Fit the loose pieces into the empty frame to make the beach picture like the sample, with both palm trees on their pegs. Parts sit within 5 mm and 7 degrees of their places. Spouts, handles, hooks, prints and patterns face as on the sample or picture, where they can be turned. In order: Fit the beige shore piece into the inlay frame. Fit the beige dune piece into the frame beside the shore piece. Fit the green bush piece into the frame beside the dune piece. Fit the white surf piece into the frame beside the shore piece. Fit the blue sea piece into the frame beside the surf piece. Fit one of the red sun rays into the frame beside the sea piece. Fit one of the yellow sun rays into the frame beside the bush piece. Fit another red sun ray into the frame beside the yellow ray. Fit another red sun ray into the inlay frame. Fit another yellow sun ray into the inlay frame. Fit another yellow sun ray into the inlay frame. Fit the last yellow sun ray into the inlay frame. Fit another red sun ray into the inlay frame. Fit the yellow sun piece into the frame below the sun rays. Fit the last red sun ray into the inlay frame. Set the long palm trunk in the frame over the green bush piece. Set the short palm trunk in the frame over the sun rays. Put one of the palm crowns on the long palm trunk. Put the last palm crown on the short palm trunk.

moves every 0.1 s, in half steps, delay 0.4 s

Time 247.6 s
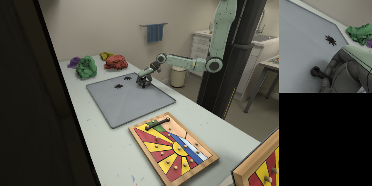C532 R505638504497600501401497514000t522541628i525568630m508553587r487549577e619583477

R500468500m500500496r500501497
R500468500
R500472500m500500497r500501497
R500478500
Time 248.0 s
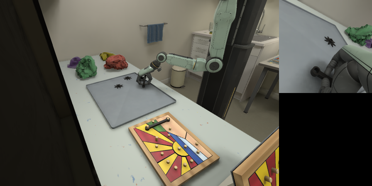C532 R505635504497600501401497514000t522542628i525568630m508553582r487549573e619583477

R500484500m500501498r500501498
R500492500
hold
hold
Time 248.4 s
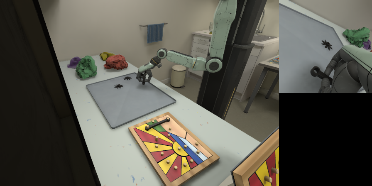C532 R506628504497600501401497514000t522542628i524568630m508553578r487550570e619583477

hold
R502498481500502500500
R505496458499506502500
R508494436501512503500
R512494420502514501500
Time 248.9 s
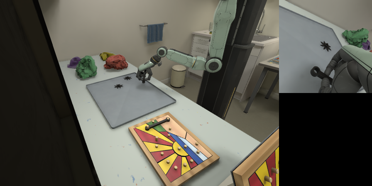C532 R506626504497600501401497514000t522542628i524568630m508554576r487551568e619583477

R512494416500514500500
R512494416500512500500
R509494417499512502500
R508496419497514501500
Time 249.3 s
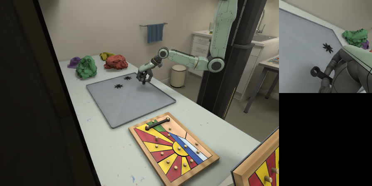C532 R506626495496600501402496519000t522542628i524568630m508554576r487551568e623583477

R511496418498512499500
R510496415500512500500
R510496415500514500500
R512496411498514499500
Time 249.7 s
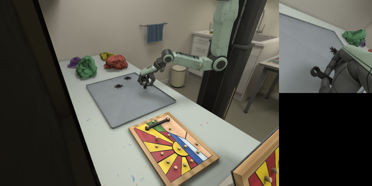C532 R509624477495600503404495529000t522542628i524568630m508554576r487551568e626582481

R512498405498514499500
R512498401500514500500
R513498399501514498500
R513500397501514498500
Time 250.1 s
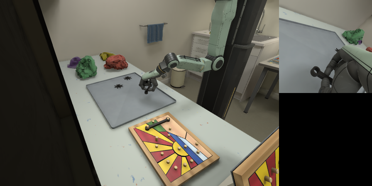C532 R511623458495600504408494539000t522542628i524568630m508554576r487551568e621583484

R513500397498516499500
R513500397498516499500
R513500397499516497500
R513500397499516497500
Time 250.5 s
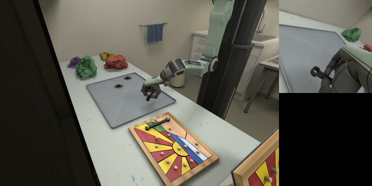C532 R514622436494600505413493549000t522542628i524568630m508554576r487551568e610583478

R513502397499516497500
R513502397499516497500
R515502398499516497500
R515504404498514499500
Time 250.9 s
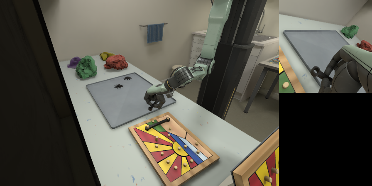C532 R517623413494600506420492560000t522542628i524568630m508554576r487551568e599581463

R512506410498514499500
R510506426498512499500
R508506445498510499500
R507508464498506499500
